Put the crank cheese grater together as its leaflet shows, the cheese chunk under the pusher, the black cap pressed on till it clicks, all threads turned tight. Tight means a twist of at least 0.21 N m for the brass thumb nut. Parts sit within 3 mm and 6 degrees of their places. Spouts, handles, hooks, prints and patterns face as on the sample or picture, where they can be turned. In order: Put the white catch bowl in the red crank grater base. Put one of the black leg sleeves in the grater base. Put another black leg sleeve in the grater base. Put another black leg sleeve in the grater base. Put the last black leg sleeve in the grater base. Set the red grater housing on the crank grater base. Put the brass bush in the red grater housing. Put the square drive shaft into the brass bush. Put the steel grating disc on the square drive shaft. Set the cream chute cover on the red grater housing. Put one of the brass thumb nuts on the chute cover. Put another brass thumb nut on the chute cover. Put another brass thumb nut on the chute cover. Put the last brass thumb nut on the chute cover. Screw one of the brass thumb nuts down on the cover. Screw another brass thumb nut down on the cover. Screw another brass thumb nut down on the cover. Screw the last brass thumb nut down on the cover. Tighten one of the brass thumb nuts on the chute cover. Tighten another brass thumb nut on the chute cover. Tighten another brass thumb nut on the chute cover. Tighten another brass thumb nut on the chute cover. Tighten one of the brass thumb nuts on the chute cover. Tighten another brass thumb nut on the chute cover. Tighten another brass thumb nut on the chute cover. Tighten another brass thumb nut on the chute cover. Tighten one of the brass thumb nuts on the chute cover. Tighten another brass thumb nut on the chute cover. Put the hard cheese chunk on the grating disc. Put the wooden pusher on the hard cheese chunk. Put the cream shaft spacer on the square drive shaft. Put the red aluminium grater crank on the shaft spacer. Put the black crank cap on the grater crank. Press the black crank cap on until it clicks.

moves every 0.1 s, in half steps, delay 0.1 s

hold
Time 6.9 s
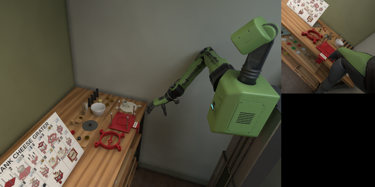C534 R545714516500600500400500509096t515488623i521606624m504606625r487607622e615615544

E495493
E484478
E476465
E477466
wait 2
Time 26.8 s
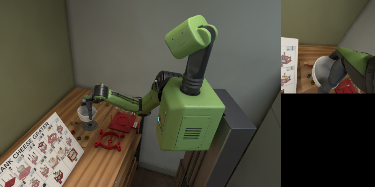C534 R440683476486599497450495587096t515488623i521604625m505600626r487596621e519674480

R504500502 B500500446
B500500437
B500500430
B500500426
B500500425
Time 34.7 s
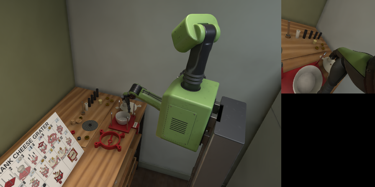C534 R488709533497600502468497595096t515481620i521612621m504613622r488613618e565678483

R415470569499504508500
R419464566499504508500
R419458560497504507500
R418452557497502507500
R417448550496500509500
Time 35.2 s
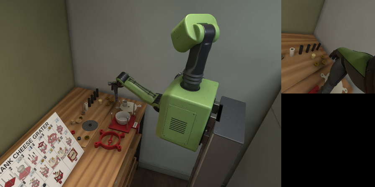C534 R465700550491600499472498596096t515481620i521612621m504613622r488613618e539670490

R417442544496500509500
R419436538496498509500
R422430533496496509500
R423424525498496510500
R426420517498494510500
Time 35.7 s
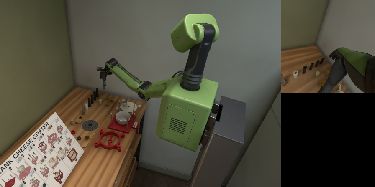C534 R443682560483598495470500595096t515481620i521612621m504613622r488613618e517651495

R429418510496494509500
R433412505496492509500
R440416499497492507500
R450422497497492507500
R462436493498494506500
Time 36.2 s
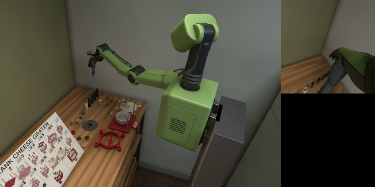C534 R426660560477597490463501593096t515481620i521612621m504613622r488613618e503628497

R473452493500496504500
R484472496501496503500
hold
R498498499
hold
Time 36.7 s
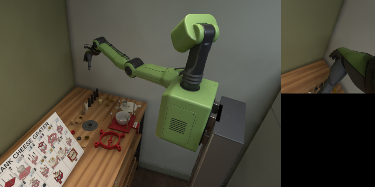C534 R422653559475596490461500592096t515481620i521612621m504613622r488613618e501621496

hold
Rm500499500
Rt500502501i498498501m499483501r499492502
Rt500504502i496496502m500453491r500459499
Rt500507503i495494503m501440468r501432473
Rt500506503m502453455r503441454
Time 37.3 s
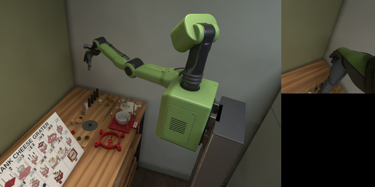C534 R422654559475596490461500592088t515485621i517609622m504566611r488569615e501621496

Rt500503502m502478464r501471452
Rr501494473
hold
Rr500500497
R500500500m500500499
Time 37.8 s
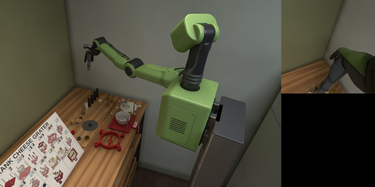C534 R422654559475596490461500592072t515488623i516606624m506544575r490540567e501621496

R500508500e500506500
R500518500e500518500
R500530500e500530500
R500536500e500538500
R500544500e500542500
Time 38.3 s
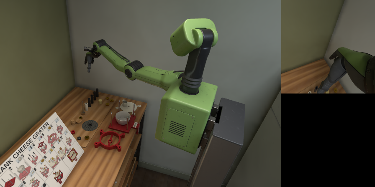C534 R422659559475596490461500592072t515488623i516606624m506544574r490540566e501627496

R500550500e500544500
R500548500e500544500
R501542498e500544500
R501540498e500540500
R498536499e500534500
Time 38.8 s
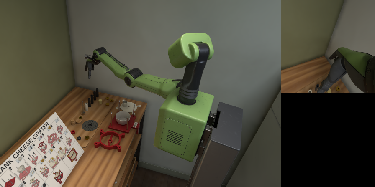C534 R422671559475596490461500592072t515488623i516606624m506544574r490540566e501636496

R498538499e500536500
R500536500e500540500
R501540498e500542500
R500536500e500538500
R500540500e500538500
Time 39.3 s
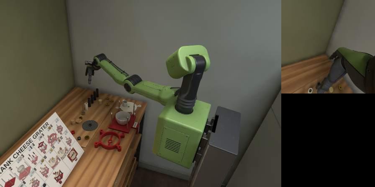C534 R422681559475596490461500592072t515488623i516606624m506544574r490540566e501647496

R500540500e500540500
R500542500e500542500
R500542500e500544500
R500542500e500544500
R500544500e500544500
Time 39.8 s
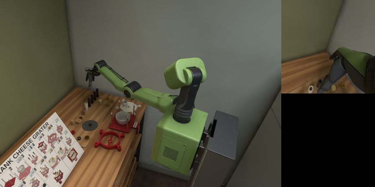C534 R422694559475596490461500592072t515488623i516606624m506544574r490540566e501660496

R501542498e500544500
R501540498e500542500
R500538500e500538500
R500540500e500538500
R500538500e500538500
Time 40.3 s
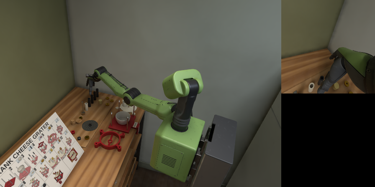C534 R422703559475596490461500592072t515488623i516606624m506544574r490540566e501669496

R500538500e500538500
R500534500e500538500
R500530500e499536502
R500520500e499526502
R500510500e500514500
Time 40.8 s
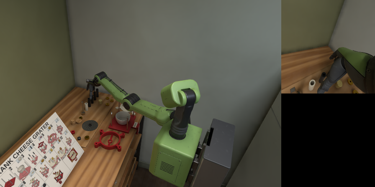C534 R422713560475596489461500592072t515488623i516606624m506544574r490540566e501680496

hold
R501500498
hold
hold
R500504500t500503501i500499500
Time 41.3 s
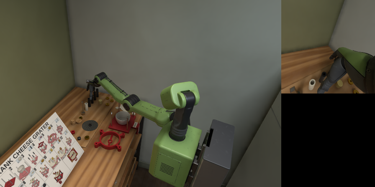C534 R422713559475596490461500592072t515488623i516606624m506544574r490540566e501681496

R498512499498502499500t500511502i500491502
R498520499497502501500t499513501i499489501
R498524499t499512500i499484501
R501526498t500509499i500487500
R500516500t500511500i500487500
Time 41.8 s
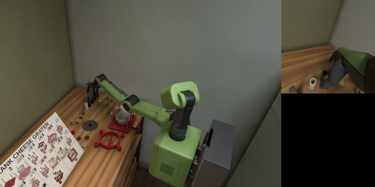C534 R422718559475596489462501592047t515504624i515588625m506544574r490540566e501682496

Rt500514500i500488500
R500500500500500500500t500513500i500488500
Rt500510500i500495500
Rt500502500i500496500
Rt500502500
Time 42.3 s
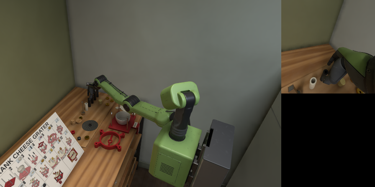C534 R422719559474596489462501592024t515519624i515574625m506544574r490540566e501682496

Rt501500500i500497500
Rt501507499i501492499m500500498r500501498
R501502498t500503500i500497500m499500500r501500500
R501512498t499500500i500501500m500500501
R499522497t499498500r500500501
R498524499
